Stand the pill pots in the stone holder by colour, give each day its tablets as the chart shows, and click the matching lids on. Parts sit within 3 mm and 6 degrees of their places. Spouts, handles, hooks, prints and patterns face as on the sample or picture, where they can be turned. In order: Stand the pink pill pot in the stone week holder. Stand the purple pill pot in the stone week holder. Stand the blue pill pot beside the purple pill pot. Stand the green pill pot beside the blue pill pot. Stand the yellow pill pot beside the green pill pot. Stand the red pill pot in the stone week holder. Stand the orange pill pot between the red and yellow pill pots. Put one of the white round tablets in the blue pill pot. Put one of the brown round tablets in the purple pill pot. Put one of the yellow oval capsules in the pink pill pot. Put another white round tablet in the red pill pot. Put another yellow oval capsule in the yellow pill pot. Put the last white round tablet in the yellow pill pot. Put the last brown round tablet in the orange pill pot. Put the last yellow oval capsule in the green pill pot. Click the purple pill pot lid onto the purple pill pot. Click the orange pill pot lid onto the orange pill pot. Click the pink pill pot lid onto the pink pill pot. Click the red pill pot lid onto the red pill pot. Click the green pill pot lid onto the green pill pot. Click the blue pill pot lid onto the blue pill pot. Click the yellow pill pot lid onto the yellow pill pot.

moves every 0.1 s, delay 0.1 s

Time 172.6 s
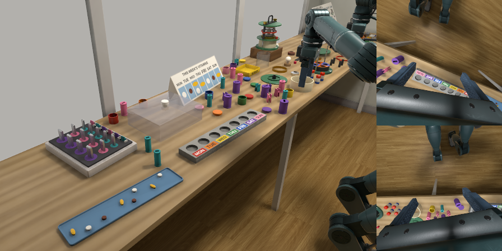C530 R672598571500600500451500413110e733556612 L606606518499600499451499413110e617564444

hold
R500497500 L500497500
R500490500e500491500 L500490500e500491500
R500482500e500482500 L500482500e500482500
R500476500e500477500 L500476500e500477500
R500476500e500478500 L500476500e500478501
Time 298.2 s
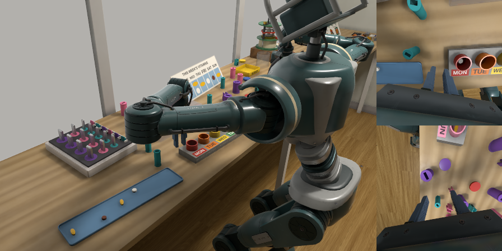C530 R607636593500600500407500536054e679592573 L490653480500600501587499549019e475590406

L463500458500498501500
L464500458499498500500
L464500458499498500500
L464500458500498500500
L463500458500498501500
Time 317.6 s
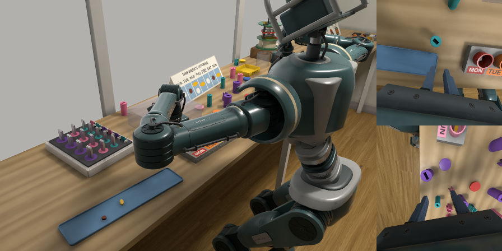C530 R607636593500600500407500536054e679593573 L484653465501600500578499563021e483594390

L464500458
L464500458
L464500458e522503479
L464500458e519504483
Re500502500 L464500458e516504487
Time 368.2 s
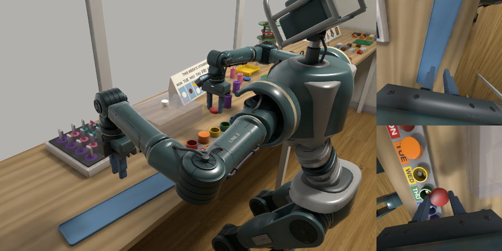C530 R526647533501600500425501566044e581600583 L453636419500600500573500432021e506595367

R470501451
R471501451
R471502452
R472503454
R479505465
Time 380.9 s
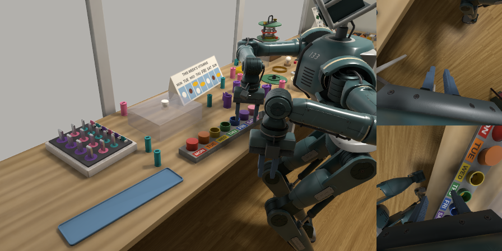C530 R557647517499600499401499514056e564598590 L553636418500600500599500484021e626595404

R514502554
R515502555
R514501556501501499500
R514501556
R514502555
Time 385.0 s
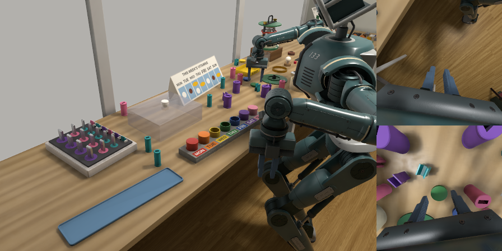C530 R593664659500600500402500520056e666593669 L553636418500600500599500484021e626595404

R500514501
R500509501
R500504500
hold
hold
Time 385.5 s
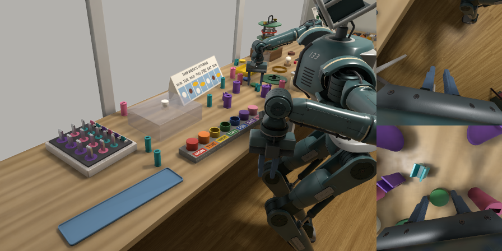C530 R593669660500600500402500520056e664593669 L553636418500600500599500484021e626595404

R500500500500500500477
hold
hold
hold
hold
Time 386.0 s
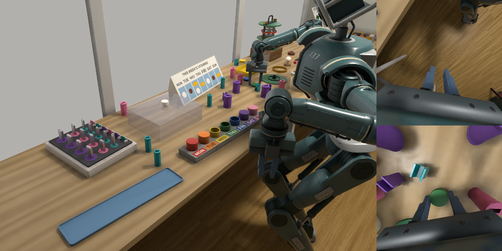C530 R593670660500600500402500520044e664593669 L553636418500600500599500484021e626595404

hold
R500486499
R499472496
R495461488
R490458477
R485464466500500500500
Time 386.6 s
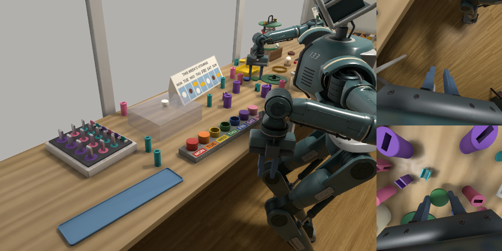C530 R591657656500600500402500520044e665593669 L553636418500600500599500484021e626595404

R481474457
R479484452
R478492450
R478497449
R477499448
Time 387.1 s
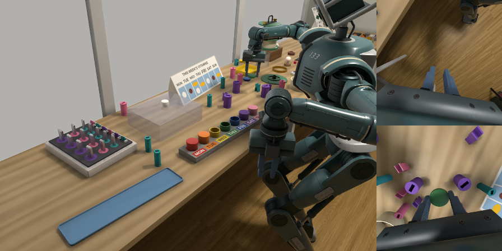C530 R581646632500600500402500520044e647597673 L553636418500600500599500484021e626595404

R477500449e439504494
R477500449e438501488
R478500449e439502482
R479501448e441504478
R478500449
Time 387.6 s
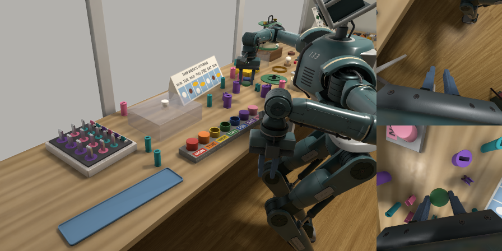C530 R570646604501600500402501520044e614600668 L553636418500600500599500484021e626595404

R478500449500500501500
R478499448
R479500448
R478500449
R478500449
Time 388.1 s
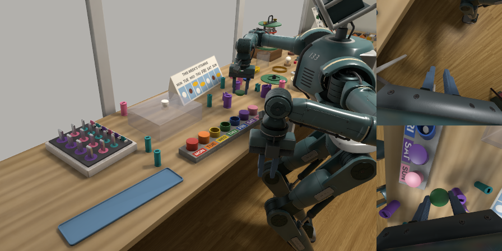C530 R558646577500600501402500520044e586601649 L553636418500600500599500484021e626596404

R478500449
R478501449
R478501449
R478501449
R478502450
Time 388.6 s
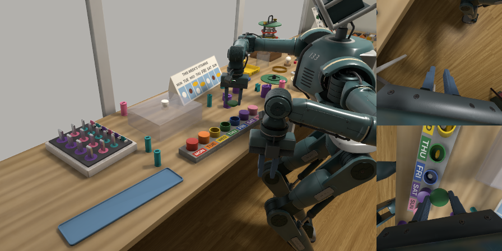C530 R547647549500600501402500520044e569601623 L553636418500600500599500484021e626596404

R479503452
R484505464
R490506478
R494505489
R497503495
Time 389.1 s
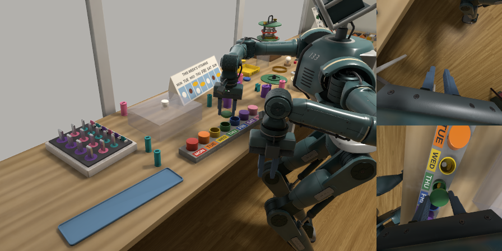C530 R539649530500600500402500520044e564600601 L553636418500600500599500484021e626596404

R499501498
hold
hold
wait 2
R501510501
R501518500
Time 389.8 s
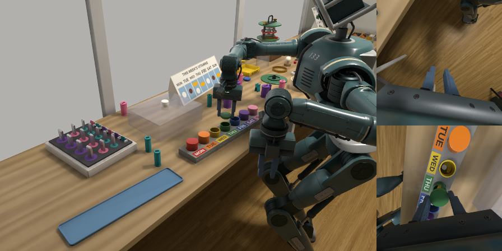C530 R539650529500600500402500520044e564601599 L553636418500600500599500484021e626596404

R501520500
R500517500
R500515501
R500512500
R501510500
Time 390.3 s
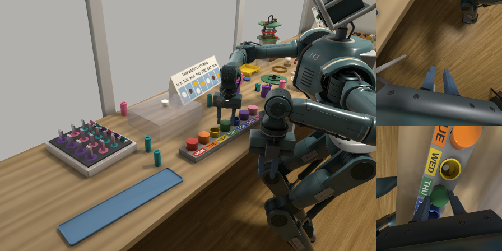C530 R539658529500600500402500520044e564605600 L553636418500600500599500484021e626596404

R501513500
R501513500
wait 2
R500506500
R500501500
R500499500
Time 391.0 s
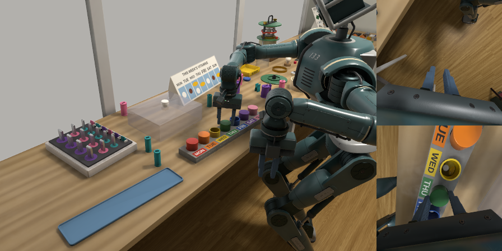C530 R539659529500600500402500520044e564605600 L553637418500600500599500484021e626596404

hold
hold
hold
R499500500500500500512
hold
R500500500
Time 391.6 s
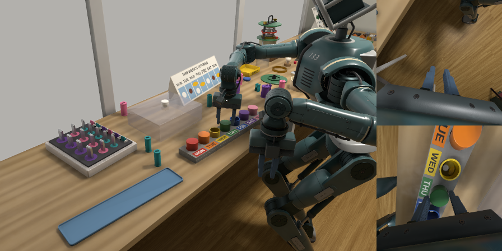C530 R539658529500600500402500520052e564605600 L553636418500600500599500484021e626596404

hold
hold
hold
R500487500
R501475504
R507478521
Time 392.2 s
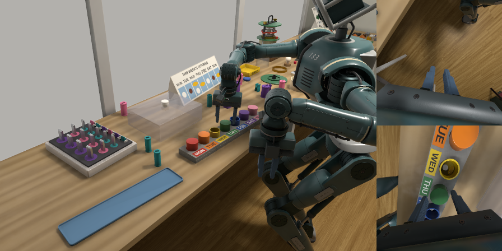C530 R539655529500600500402500520056e564604600 L553636418500600500599500484021e626596404

R513489540
R515496550
R516499551
R517500552
R517501552
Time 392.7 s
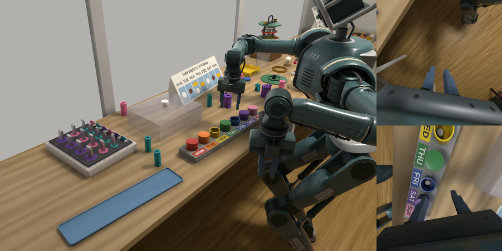C530 R546650551499600500402499520056e568602620 L553636418500600500599500484021e626596404

R516501552
R516501552
R516500552
R517500552
R517500552
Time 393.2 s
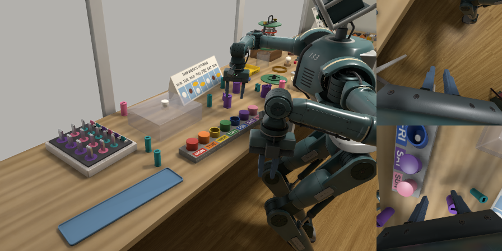C530 R554650579499600500402499520056e583602646 L553636418500600500599500484021e626596404

R516500552
R516500551
R517500552500500499500
R517500552e550493524
R516500552
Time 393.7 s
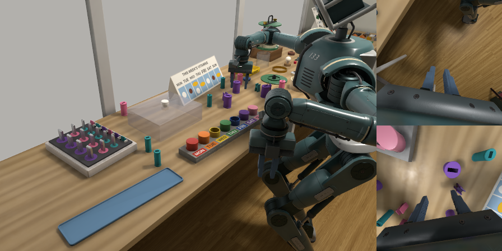C530 R563650607500600499402500520056e607602665 L553636418500600500599500484021e626596404

R516500551
R517501551
R517500552
R516500552
R516500552
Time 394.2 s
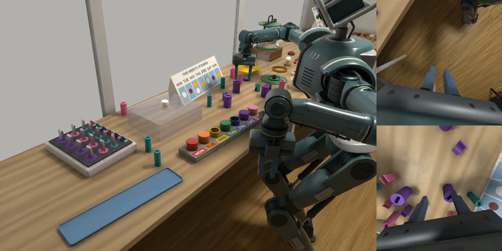C530 R571650635500600499402500520056e634599672 L553636418500600500599500484021e626596404

R516500551
R517500552
R517500551
R516500551
R516502550
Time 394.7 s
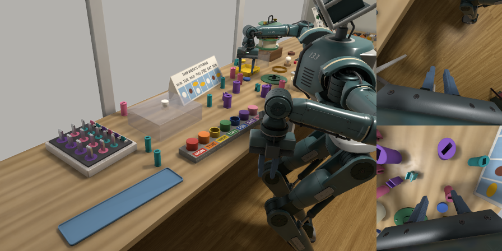C530 R579650663500600499402500520056e653596672 L553636418500600500599500484021e626596404

R514510544
R512519536
R507522521
R502519507
R499513500
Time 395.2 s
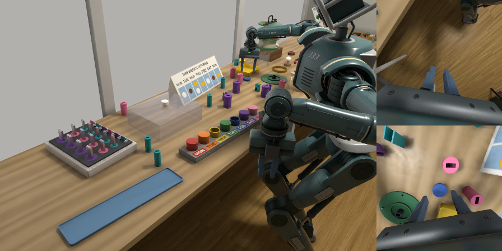C530 R585658681500600500402500520056e659595671 L553636418500600500599500484021e626596404

R499507499
hold
R500501500
R500500500
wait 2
R500506501
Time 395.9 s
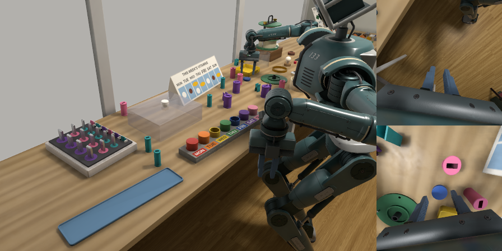C530 R585661681500600500402500520056e659595671 L553636418500600500599500484021e626596404

R501513503500500499500
R501518503
R500518502
R500514501
R500509501
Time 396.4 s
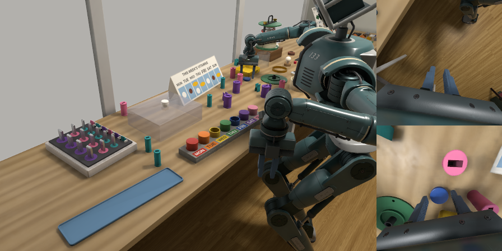C530 R585668682500600500402500520056e657595671 L553636418500600500599500484021e626596404

hold
R500502500
hold
R500500500
R500499500500500500478
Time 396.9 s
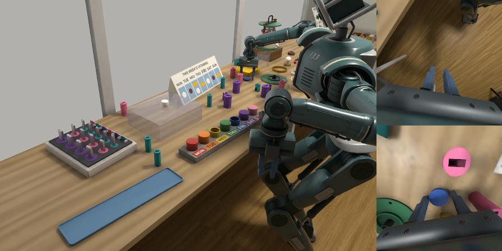C530 R585670682500600500402500520056e657595671 L553636418500600500599500484021e626596404

hold
R500500500
hold
hold
hold
R500487500
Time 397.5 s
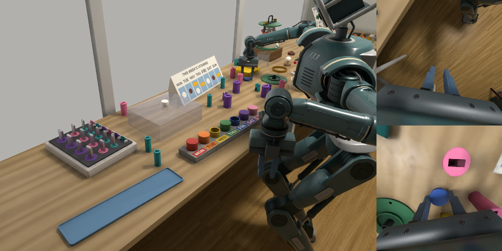C530 R585670682500600500402500520044e657595671 L553636418500600500599500484021e626596404

R500472499
R499459496
R498453490e505501500
R494460476e499503501
R490473462
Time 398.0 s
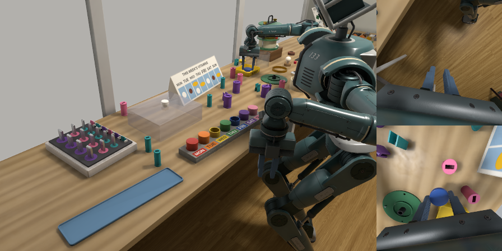C530 R584651679500600500402500520044e659595671 L553636418500600500599500484021e626596404

R487487453
R486496449
R486500447
R486501447
R485501447499500501500
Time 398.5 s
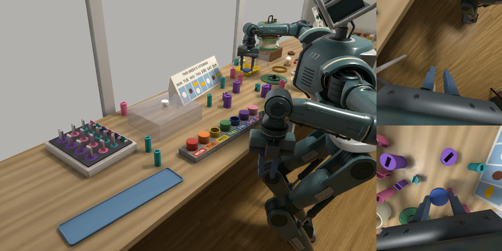C530 R578646653501600501402501520044e651596672 L553636418500600500599500484021e626595404

R486500447
R486500447
R486500448e455502497
R486500447
R486500447
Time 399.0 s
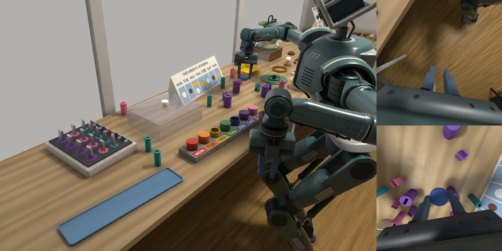C530 R571646625500600500402500520044e631599672 L553636418500600500599500484021e626595404

R486501447
R486500447
R486500447e448501476
R486500448
R486499448
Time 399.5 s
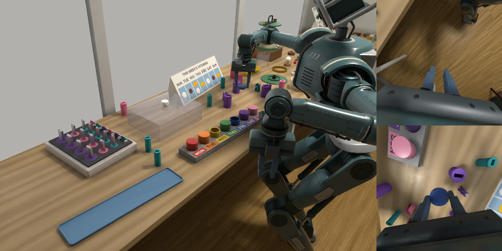C530 R564647596500600500402500520044e603600663 L553637418500600500599500484021e626596404

R486499447
R486500447500500501500
R486501447
R486501448
R487501447
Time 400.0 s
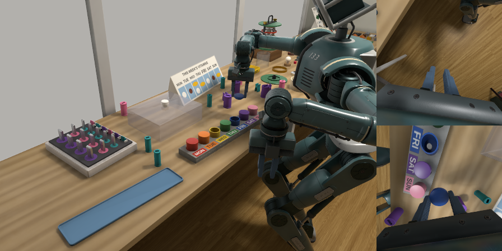C530 R557647568500600500402500520044e579601642 L553636418500600500599500484021e626596404

R487502448
R487504450
R490505463
R494506477
R497505489
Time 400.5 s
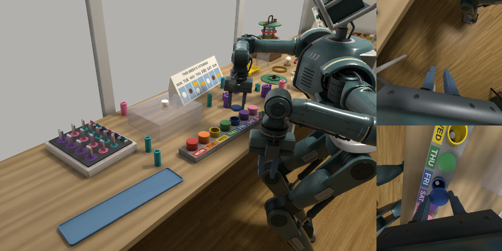C530 R551648543500600500402500520044e567601617 L553637418500600500599500484021e626596404

R498503495
R499501498
hold
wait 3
R500509500
R500518501
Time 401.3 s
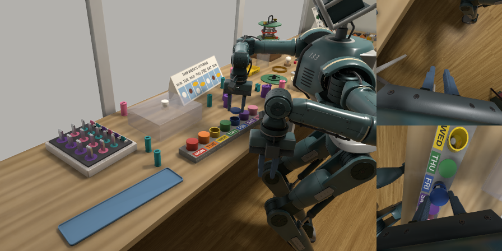C530 R550649541500600500402500520044e566602614 L553636418500600500599500484021e626596404

R501520501500500499500
R500517501
R500514500
R501512500
R501511500
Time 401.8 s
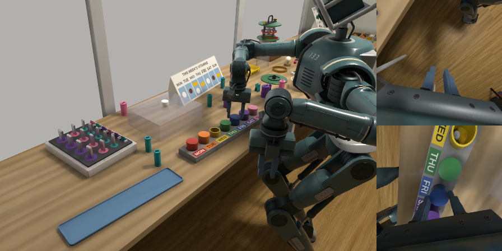C530 R550658541501600500402501520044e567606615 L553636418500600500599500484021e626596404

R501514501
hold
hold
R501506501
R500500500
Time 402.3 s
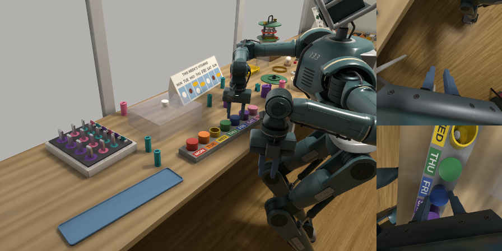C530 R550659541500600499402500520044e567607615 L553636418500600500599500484021e626596404

R500499500
hold
hold
hold
R500500500500500500512
hold
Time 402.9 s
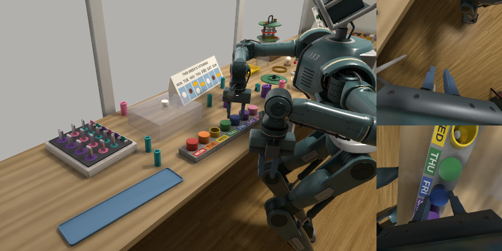C530 R550658541501600500402501520044e567606615 L553636418500600500599500484021e626596404

hold
hold
hold
hold
R502489507501500500500
R504479517502499500500
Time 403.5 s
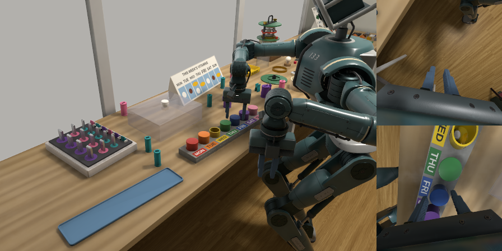C530 R550658541501600500402501520056e567606615 L553636418500600500599500484021e626596404

R506479534503498500500
R509487549504498499500
R511493556504498498500
R511496557505498499500
R511498557505497499500
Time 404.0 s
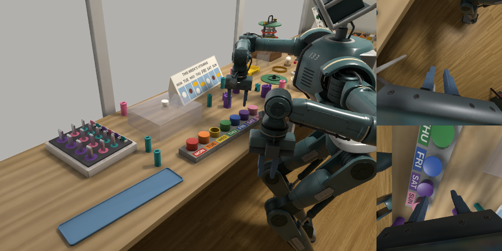C530 R554650561501600505402500517056e572601630 L553636418500600500599500484021e626596404

R511500558505497499500
R511501558505498499500e533493539
R511500558505498499500
R511499557505498499500
R511500557505497499500
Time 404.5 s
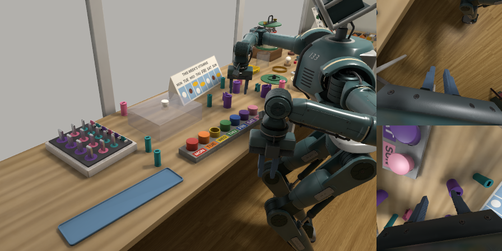C530 R559650592501599514401500513056e589599653 L553637418500600500599500484021e626596404

R511500557505497499500
R511500557505498499500
R511500558505498499500
R511500557505498499500
R511499557505498499500
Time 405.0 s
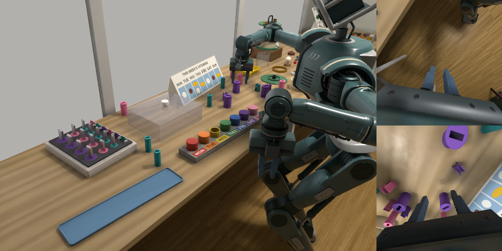C530 R565650623502598522400500508056e613598667 L553636418500600500599500484021e626596404

R511499557505497499500e542496510
R511500557505497500500e541495507
R510500557505497500500
R511500557505498500500
R511499558505498500500
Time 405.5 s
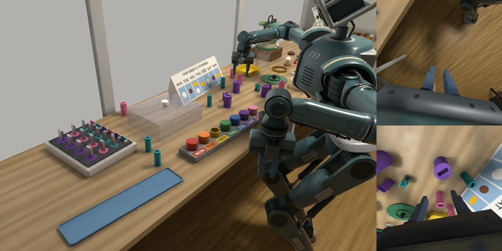C530 R570650653501595530400500503056e636597673 L553636418500600500599500484021e626595404

R511499557505497500500
R510499557504497500500
R510499556504498500500
R511500557505498500500
R511500557505497500500
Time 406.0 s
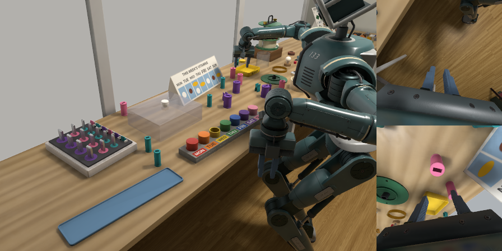C530 R576649684500593538400500499056e650597672 L553636418500600500599500484021e626595404

R511499557505497500500
R511499557505497500500
R510499556505498500500
R510499556505498500500
R509499556505497501500
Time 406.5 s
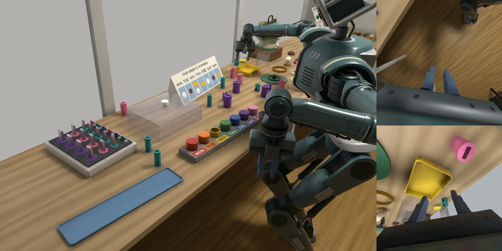C530 R581649715498589545400500494056e655596672 L553636418500600500599500484021e626595404

R509500556505497501500
R509501556505497501500
R509502556505497501500
R509505555505497501500
R508512552504497501500
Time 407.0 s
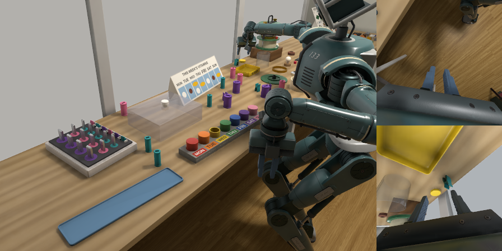C530 R586649746494585553401500489056e650597672 L553636418500600500599500484021e626595404

R506519547504498500500
R503520532504498500500e469508500
R501519516e480504499
R499512506e489503498
R498507502501500501500
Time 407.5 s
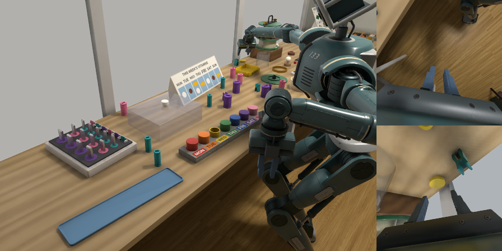C530 R590658766492581558401501486056e635600673 L553637418500600500599500484021e626595404

R499504501
hold
hold
hold
hold
R500506501501502500500
